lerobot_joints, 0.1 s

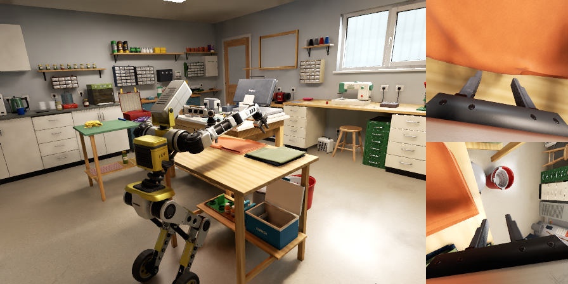R joints 108 19 -120 33 -77 59 -64, 733 -300 124, 58 -14 -80, 79 -16 60, 37. L joints 115 7 -113 71 119 -79 43, 501 6 60, 3 -1 -100, -24 -97 0, 64. Torso joints 235. Base. Camera -891 -1073 549, 76 59 -27, 60 -80 -5
{"right_j1.pos": 108.3, "right_j2.pos": 18.9, "right_j3.pos": -119.9, "right_j4.pos": 32.7, "right_j5.pos": -77.3, "right_j6.pos": 59.1, "right_j7.pos": -64.1, "right_grip.pos": 34, "left_j1.pos": 114.5, "left_j2.pos": 6.6, "left_j3.pos": -113.1, "left_j4.pos": 71.0, "left_j5.pos": 118.7, "left_j6.pos": -79.2, "left_j7.pos": 43.3, "left_grip.pos": 58, "t1.pos": 234.8, "forward.pos": 0.0, "left.pos": 0.0, "turn_left.pos": 0.0}

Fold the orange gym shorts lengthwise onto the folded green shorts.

{"right_j1.pos": 108.3, "right_j2.pos": 18.9, "right_j3.pos": -119.9, "right_j4.pos": 32.7, "right_j5.pos": -77.3, "right_j6.pos": 59.1, "right_j7.pos": -64.1, "right_grip.pos": 34, "left_j1.pos": 116.6, "left_j2.pos": 6.5, "left_j3.pos": -112.0, "left_j4.pos": 72.4, "left_j5.pos": 117.8, "left_j6.pos": -78.6, "left_j7.pos": 45.2, "left_grip.pos": 62, "t1.pos": 234.8, "forward.pos": 0.0, "left.pos": 0.0, "turn_left.pos": 0.0}
